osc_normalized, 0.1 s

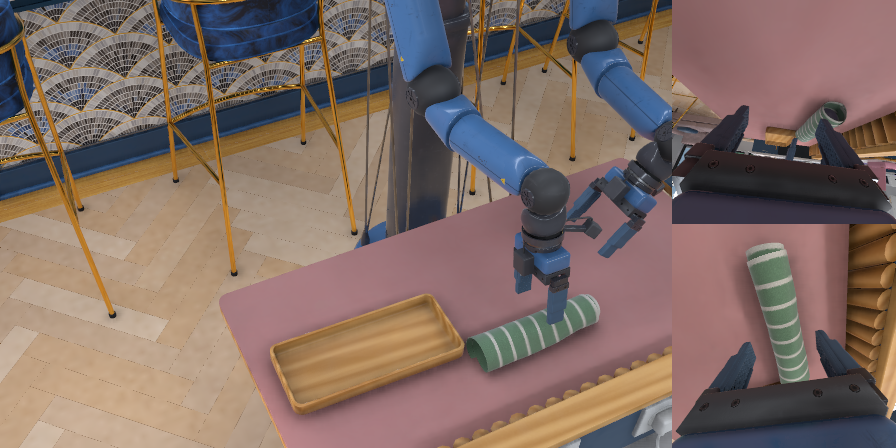R 618 -150 87, 20 0 -98, 98 3 20, 85. L 513 23 91, 2 -64 -77, 100 3 0, 94. Base. Camera 1365 -815 1201, -67 26 -70, 37 93 -1

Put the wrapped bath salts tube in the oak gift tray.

[0.029, 0.000, -0.072, -0.001, 0.065, 0.021, -0.81, 0.000, 0.000, 0.000, 0.000, 0.000, 0.000, -0.99, 0.000, 0.000, 0.000]
